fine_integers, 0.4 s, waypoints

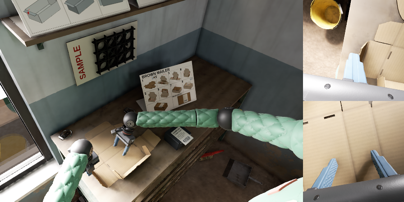R 775 61 18, -7 42 -91, 99 16 0, 72. L 708 270 74, 0 0 -100, 16 -99 0, 0. Base. Camera 199 342 1026, 55 -46 -69, -59 -81 7
77508,6146,1761,-18046,-21139,-4024,7169,70753,26957,7387,-31268,-2503,-18,0,0,0,0

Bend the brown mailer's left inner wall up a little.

77405,6129,601,-18129,-21120,-3982,7106,72812,26477,7459,-31347,-2377,-104,0,11,-16,-10
